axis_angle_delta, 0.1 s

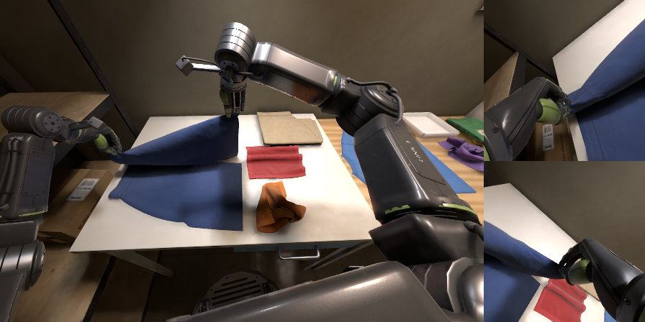R 552 -74 1043, -1 0 -100, 100 -8 -1, 0, tips 17 46 122, 20 59 126, 4 54 124, -13 51 122, -28 53 110. L 585 332 925, -1 0 -100, -100 9 1, 0, tips 17 -45 122, 22 -58 126, 4 -55 124, -12 -51 122, -28 -53 109. Base. Head -12 48. Camera 101 -17 1326, 65 -14 -75, -22 -98 0

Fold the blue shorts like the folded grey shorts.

right position: 1.5 -0.1 0.0; rotation: -0.15 -0.96 -0.23 0.2; thumb: 0.2 1.9 -1.0; index: 0.0 -1.8 -0.7; middle: 0.0 -0.5 -0.2; ring: 0.0 0.0 0.0; little: 0.0 0.0 0.0
left position: 1.5 -0.1 0.0; rotation: -0.11 -0.96 0.24 0.2; thumb: 0.2 -2.2 -1.1; index: -0.3 1.6 -0.6; middle: 0.1 0.5 -0.2; ring: 0.0 0.0 0.0; little: 0.0 0.0 0.0
base: -1.3 0.2 0.0
